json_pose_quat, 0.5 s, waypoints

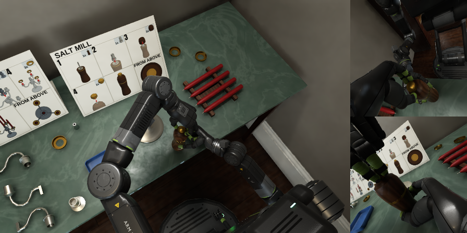R 437 -55 62, 32 88 -34, 94 -34 0, 38, tips 15 21 124, 24 73 126, 6 74 125, -10 43 56, -22 42 51. L 439 -55 174, 0 0 -100, 80 60 0, 30, tips 15 -24 124, 23 -69 126, 6 -69 126, -10 -40 66, -22 -39 59. Base. Camera 170 187 1055, 33 -25 -91, -50 -86 6
{"right": {"position": [0.437, -0.055, 0.062], "rotation": [0.331, -0.671, -0.468, -0.470], "gripper": 0.038, "thumb": [0.015, 0.021, 0.124], "index": [0.024, 0.073, 0.126], "middle": [0.006, 0.074, 0.125], "ring": [-0.010, 0.043, 0.056], "little": [-0.022, 0.042, 0.051]}, "left": {"position": [0.439, -0.055, 0.174], "rotation": [0.000, 0.449, 0.893, 0.001], "gripper": 0.030, "thumb": [0.015, -0.024, 0.124], "index": [0.023, -0.069, 0.126], "middle": [0.006, -0.069, 0.126], "ring": [-0.010, -0.040, 0.066], "little": [-0.022, -0.039, 0.059]}, "base": [0.000, 0.000, 0.000]}

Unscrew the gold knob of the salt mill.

{"right": {"position": [0.436, -0.054, 0.062], "rotation": [0.329, -0.673, -0.471, -0.465], "gripper": 0.023, "thumb": [0.018, 0.055, 0.112], "index": [0.022, 0.054, 0.120], "middle": [0.005, 0.057, 0.119], "ring": [-0.011, 0.042, 0.056]}, "left": {"position": [0.439, -0.053, 0.174], "rotation": [-0.001, 0.438, 0.899, 0.006], "gripper": 0.018, "thumb": [0.015, -0.029, 0.123], "index": [0.024, -0.062, 0.125], "middle": [0.006, -0.062, 0.125], "little": [-0.021, -0.039, 0.059]}}
